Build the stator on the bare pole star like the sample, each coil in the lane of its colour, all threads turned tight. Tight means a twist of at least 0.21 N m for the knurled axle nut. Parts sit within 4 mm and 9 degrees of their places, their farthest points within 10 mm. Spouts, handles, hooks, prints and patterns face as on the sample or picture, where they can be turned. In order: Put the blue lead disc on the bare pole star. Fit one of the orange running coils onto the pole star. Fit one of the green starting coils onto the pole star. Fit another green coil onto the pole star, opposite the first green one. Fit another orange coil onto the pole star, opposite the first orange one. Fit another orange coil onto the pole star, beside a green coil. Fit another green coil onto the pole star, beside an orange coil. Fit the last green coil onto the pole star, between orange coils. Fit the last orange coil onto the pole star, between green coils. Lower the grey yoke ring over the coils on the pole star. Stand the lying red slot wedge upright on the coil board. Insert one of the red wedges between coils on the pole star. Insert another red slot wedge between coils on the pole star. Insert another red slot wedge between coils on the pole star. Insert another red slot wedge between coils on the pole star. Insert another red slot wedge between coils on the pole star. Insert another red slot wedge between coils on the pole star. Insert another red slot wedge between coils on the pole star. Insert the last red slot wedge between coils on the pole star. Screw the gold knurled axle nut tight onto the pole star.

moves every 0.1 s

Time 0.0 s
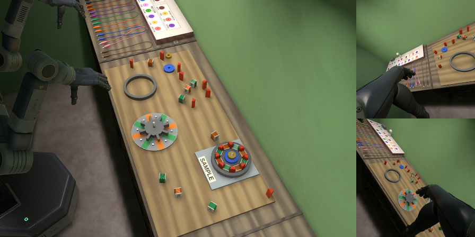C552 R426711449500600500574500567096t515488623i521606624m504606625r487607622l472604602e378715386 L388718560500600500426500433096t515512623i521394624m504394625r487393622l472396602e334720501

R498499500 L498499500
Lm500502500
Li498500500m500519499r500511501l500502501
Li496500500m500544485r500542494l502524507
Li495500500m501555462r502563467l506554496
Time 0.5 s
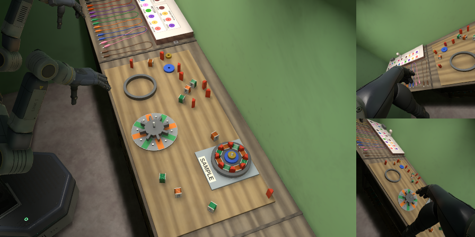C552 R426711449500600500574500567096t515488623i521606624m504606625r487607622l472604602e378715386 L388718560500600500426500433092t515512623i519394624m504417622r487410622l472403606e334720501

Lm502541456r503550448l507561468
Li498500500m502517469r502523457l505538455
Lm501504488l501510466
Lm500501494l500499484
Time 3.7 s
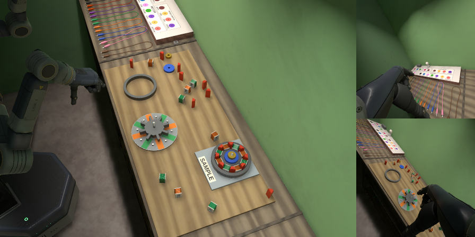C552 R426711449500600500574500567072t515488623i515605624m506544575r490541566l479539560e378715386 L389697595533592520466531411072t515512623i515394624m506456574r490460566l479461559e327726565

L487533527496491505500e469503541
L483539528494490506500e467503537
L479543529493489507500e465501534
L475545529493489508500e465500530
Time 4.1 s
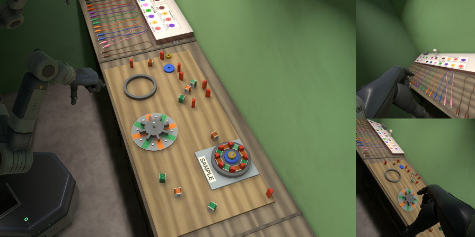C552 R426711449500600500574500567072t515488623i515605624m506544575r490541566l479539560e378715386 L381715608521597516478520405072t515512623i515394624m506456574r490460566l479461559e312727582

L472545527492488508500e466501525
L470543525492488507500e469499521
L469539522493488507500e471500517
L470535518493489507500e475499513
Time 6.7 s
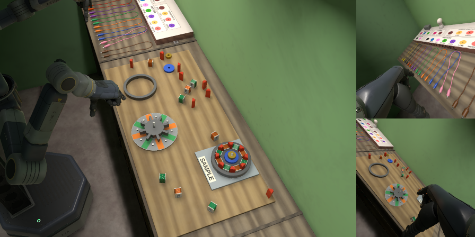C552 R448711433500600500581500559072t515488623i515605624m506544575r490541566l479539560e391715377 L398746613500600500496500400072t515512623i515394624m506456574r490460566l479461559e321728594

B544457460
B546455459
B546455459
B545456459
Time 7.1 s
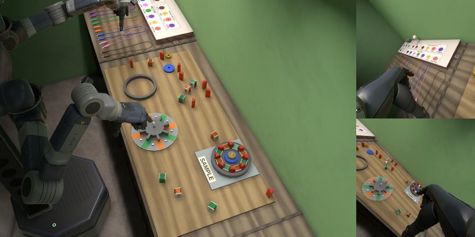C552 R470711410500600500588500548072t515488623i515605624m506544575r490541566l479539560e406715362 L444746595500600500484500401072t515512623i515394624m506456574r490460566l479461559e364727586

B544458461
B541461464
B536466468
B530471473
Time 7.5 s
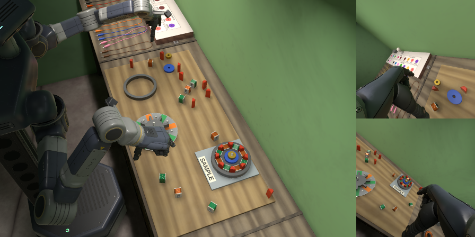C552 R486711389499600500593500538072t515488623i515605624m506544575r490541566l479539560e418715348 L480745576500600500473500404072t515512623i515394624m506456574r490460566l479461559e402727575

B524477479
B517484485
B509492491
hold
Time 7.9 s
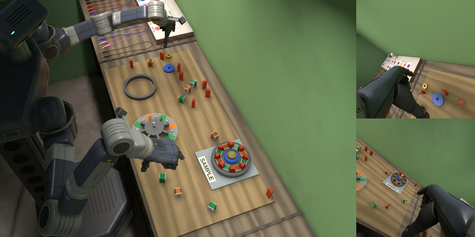C552 R492711381500600500594500534072t515488623i515605624m506544575r490541566l479539560e422715341 L493745568500600500469500405072t515512623i515394624m506456574r490460566l479461559e417728569

hold
hold
hold
hold
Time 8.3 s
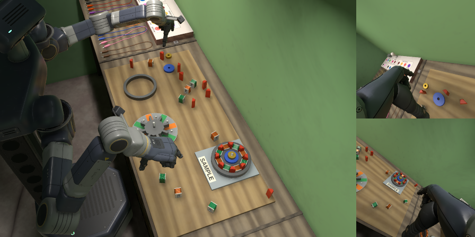C552 R491711381500600500594500534072t515488623i515605624m506544575r490541566l479539560e422715341 L492745568500600500469500405072t515512623i515394624m506456574r490460566l479461559e417727569

hold
hold
hold
R499508503501501500500t500503501i500497501 L498510501500504500500t500497501i500503501
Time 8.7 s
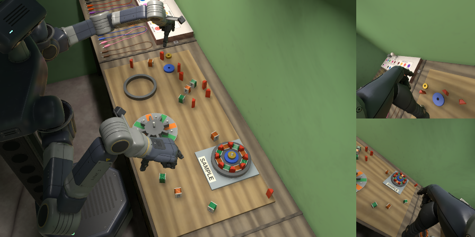C552 R491711381500600500594500534072t515488623i515605624m506544575r490541566l479539560e422715341 L492746568500600500468500405072t515512623i515395624m506456574r490460566l479461559e418727569

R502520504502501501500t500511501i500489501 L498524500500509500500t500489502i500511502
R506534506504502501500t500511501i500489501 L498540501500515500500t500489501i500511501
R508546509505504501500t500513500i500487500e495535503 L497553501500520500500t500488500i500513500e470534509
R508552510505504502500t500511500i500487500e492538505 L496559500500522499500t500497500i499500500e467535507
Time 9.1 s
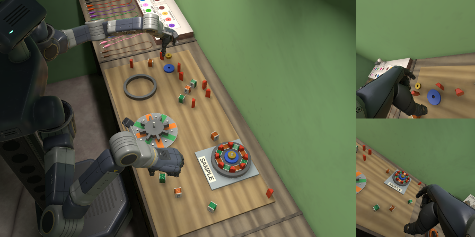C552 R494729385497600507595500530050t515502624i515590625m506544575r490541566l479539560e421726342 L492766568499600500446500416051t515499624i515409625m506456574r490460566l479461559e409739572

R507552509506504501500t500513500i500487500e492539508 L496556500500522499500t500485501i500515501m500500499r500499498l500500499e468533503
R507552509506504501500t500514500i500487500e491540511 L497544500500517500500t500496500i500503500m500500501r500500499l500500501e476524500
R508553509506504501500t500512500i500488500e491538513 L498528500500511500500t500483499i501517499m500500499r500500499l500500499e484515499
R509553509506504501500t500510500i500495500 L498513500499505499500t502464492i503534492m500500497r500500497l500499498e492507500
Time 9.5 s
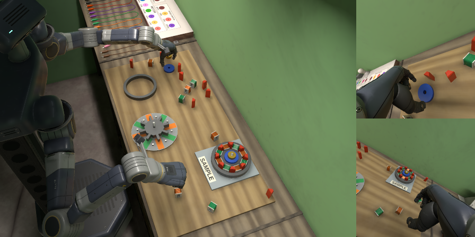C552 R498753389496599517597500524026t515518624i516574625m506544575r490541566l479539560e417744347 L491783568500600500428500431031t515485625i516422626m506456574r490460565l479461559e398750572

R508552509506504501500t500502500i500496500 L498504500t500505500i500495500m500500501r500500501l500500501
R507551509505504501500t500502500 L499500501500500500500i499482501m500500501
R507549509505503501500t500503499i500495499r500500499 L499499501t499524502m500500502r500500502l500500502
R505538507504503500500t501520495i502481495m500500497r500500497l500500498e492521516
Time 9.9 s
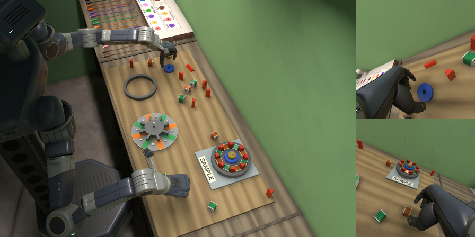C552 R502775394495597525598501519019t515522624i516570625m506544574r490541566l479539559e412760356 L491783568500600500428500431044t515493625i515413626m506456574r490460566l478461560e397750572

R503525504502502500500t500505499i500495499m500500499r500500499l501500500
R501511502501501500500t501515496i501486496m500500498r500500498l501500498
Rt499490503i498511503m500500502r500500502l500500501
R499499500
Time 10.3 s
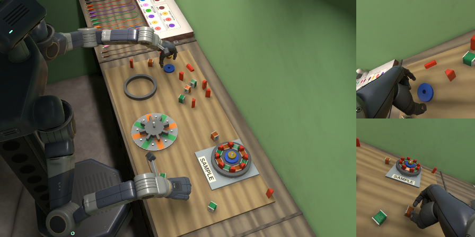C552 R502780394495596527598500518003t516533622i516560623m506544573r490540564l479539558e411763358 L491783568500600500428500431046t515495625i515412626m506456574r490460566l478461560e397750572

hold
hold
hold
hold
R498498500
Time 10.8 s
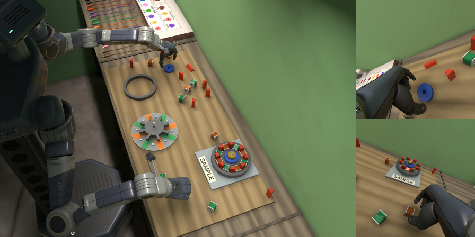C552 R502780394495596527598500518020t515522625i515571626m506544575r490540566l478539559e411763358 L491783568500600500428500431046t515495625i515412626m506456574r490460566l478461560e397750572

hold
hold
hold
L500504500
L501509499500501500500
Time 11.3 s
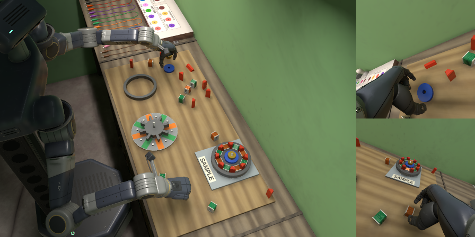C552 R502780394495596527598500518020t514522625i515571626m506544575r490540566l478539559e410763358 L491784568500600500428500431046t515495625i515412626m506456574r490460566l478461560e397750572

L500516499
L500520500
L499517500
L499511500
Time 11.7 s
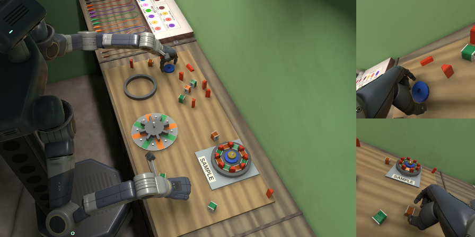C552 R502780394495596527598500518020t514522625i515571626m506544575r490540566l478539559e410763358 L491792568500600500427500431046t515495625i515412626m506456574r490460566l478461560e396754570

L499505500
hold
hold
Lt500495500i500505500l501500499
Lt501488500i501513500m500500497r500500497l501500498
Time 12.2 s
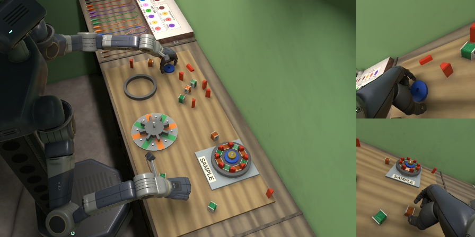C552 R502780394495596527598500518020t514522625i515571626m506544575r490540566l478539559e410763358 L491793568500600500427500431046t515494625i515411626m506456574r490460566l478461560e396755570

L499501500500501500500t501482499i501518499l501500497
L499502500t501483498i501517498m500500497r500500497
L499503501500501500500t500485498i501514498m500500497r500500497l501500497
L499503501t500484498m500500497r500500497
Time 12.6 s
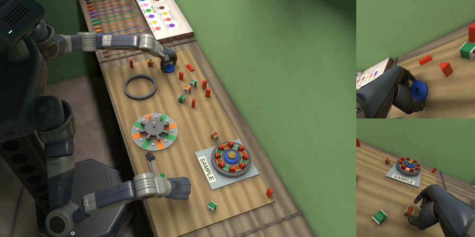C552 R502780394495596527598500518020t514522625i515571626m506544575r490540566l478539559e410763358 L491793568500600500426500432033t515487624i515422625m506456570r490460562l479461556e396755570

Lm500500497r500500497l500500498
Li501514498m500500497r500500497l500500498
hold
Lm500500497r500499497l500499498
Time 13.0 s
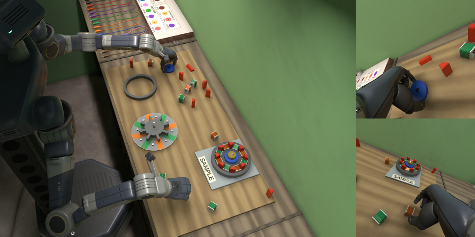C552 R502780394495596527598500518020t514522625i515571626m506544575r490540566l478539559e411763358 L491793568500600500426500433033t515487624i515422625m506456566r490460559l479460553e396755570

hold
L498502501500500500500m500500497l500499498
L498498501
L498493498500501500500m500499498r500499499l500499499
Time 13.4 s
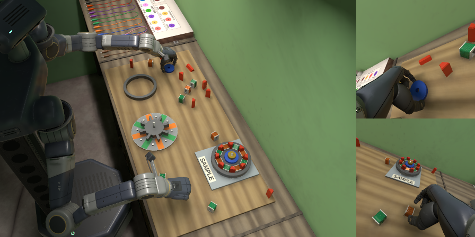C552 R502780394495596527598500518020t514522625i515571626m506544575r490540566l478539559e411763358 L491792568500600500426500433032t515486624i515422625m506456563r490459557l478459551e396755570

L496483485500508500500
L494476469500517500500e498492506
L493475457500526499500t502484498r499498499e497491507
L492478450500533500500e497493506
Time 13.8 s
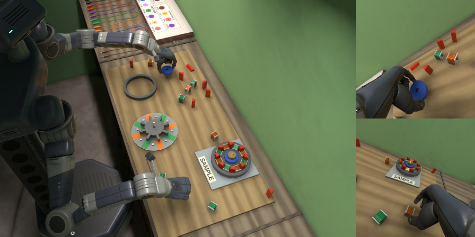C552 R502780394495596527598500518020t514522625i515571626m506544575r490540566l478539559e410763358 L489783553500600500409500459033t515486624i515422625m506455562r490458556l478458551e395752572

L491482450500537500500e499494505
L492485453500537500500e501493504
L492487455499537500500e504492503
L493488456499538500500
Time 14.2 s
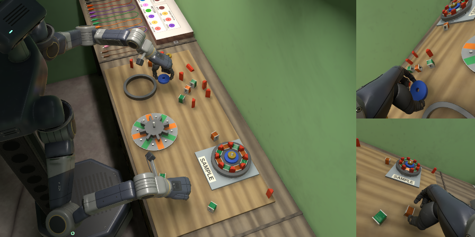C552 R502780394495596527598500518020t514522625i515571626m506544575r490540566l478539559e411763358 L486776532500600500401500515033t515486624i515422625m506455562r490457556l478458551e395749574

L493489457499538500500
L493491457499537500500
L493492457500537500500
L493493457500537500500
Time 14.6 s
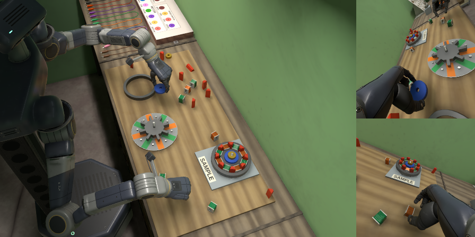C552 R502780394495596527598500518020t515522625i515571626m506544575r490540566l478539559e411763358 L483773512500600501425500566033t515486624i515422625m506455562r490457556l478458551e403746572

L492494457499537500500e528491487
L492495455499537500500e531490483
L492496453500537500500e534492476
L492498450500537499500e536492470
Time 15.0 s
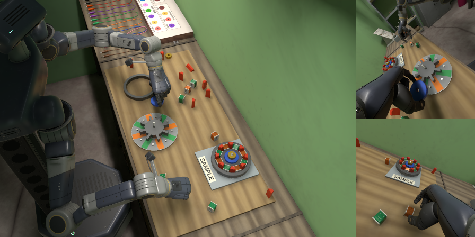C552 R502780394495596527598500518020t515522625i515571626m506544575r490540566l478539559e411763358 L480771491500600500473500596033t515486624i515422625m506455562r490457556l478458551e416742564

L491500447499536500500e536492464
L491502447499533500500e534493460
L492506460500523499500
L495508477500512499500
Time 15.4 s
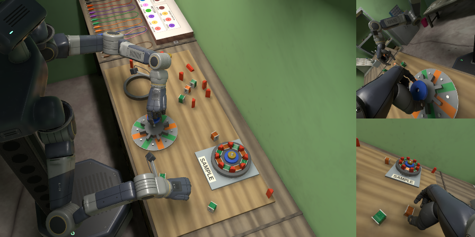C552 R502780394495596527598500518020t515522625i515571626m506544575r490540566l478539559e410763358 L477773471500600500515500599033t515486624i515422625m506455562r490457556l478458551e430739549

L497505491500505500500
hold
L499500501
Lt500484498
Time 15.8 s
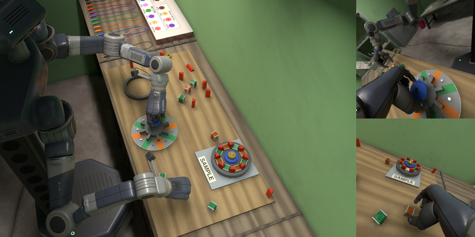C552 R502780394495596527598500518020t514522625i515571626m506544575r490540566l478539559e411763358 L477774470500600500518500598033t515486624i515422625m506455562r490457556l478458551e431739547

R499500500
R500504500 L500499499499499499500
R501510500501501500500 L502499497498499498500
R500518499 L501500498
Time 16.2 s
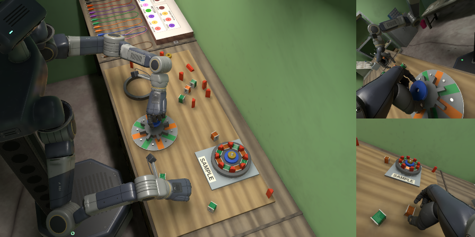C552 R503783394495596528599500517020t515522625i515571626m506544575r490540566l478539559e410764359 L478774469501600499517501599033t514486624i515422625m506455562r490457556l478458551e431740547

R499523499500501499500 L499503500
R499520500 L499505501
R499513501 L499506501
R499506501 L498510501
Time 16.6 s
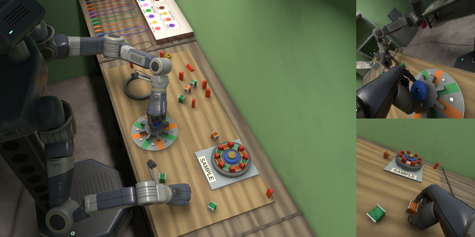C552 R503791394496596528599499516020t514522625i515571626m506544575r490540566l478539559e407769363 L478776469501600499517501599033t514486624i515422625m506455562r490457556l478458551e431741546

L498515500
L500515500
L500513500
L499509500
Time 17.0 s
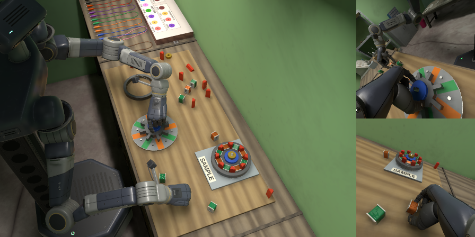C552 R503791394496596528599499516020t515522625i515571626m506544575r490540566l478539559e407769364 L478783469501600499517501599033t515486624i515422625m506455562r490457556l478458551e430744546

L499504500
L499502500
hold
hold
R500500501t500508500i500494500 Lt500492499i501507499
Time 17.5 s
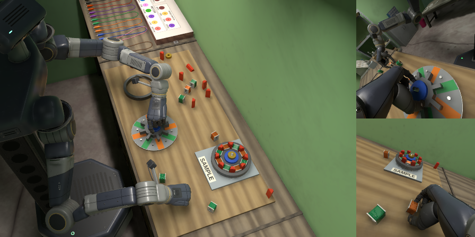C552 R503791394496596528599499516020t515522625i515571626m506544575r490540566l478539559e407769364 L478783469501600499517501599033t515486624i515422625m506455562r490457556l478458551e429745546

R501501500500501501500 L499501500t499500500i500501500
Rt500508500i500494500 Lt500502500i500498500
Ri500494500 Lt500503500i500497500
Rt501505498i501494498m500500499r500500499 L499500500t500504500i500496500
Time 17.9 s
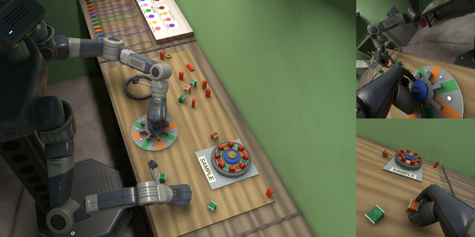C552 R503792394495596528599500515011t515528625i515566626m506544575r490540566l478539559e408769363 L478783469502600499517501599037t515489624i515419625m506455562r490457556l478458551e430745546

Rt501512496i502488496m500500497r500500497l501501498 L499497501t500506500i500494500m500501503r500501502l500501501e502495501
Rt502519494i503482494 L499488502t500506500m500501507r501503503l501503503
Rt502520494m500500497r500500497l501500497 L501478505500499500500t500503500m500502507r500502506l501502505
Rm500500497r500500497l500500498 L510473519500494499500t499500500m500500506r500501504l501501503
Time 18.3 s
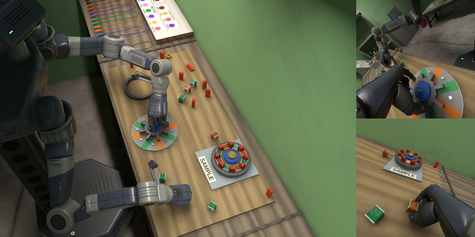C552 R503792394495596528599500515010t515529624i516565625m506544571r490540563l479540557e408769364 L479777470502600499515501599044t515494624i515414625m506457569r490460560l479461555e430742547

R498498501m500500497l500500498 L520473535499487497500t500499500i500499500m500500505l500500502
R498495502i503482494m500500497r500500497l500500498 L526479545499480495500r500500502l500500502e488491525
R498489504m500500497l501501498e503494494 L528488549500476495500e485494526
R495479513500499500500i502482494m500500497r500500497l500501498e506492491 L529494550501474494500m500500501r500500502e484497523
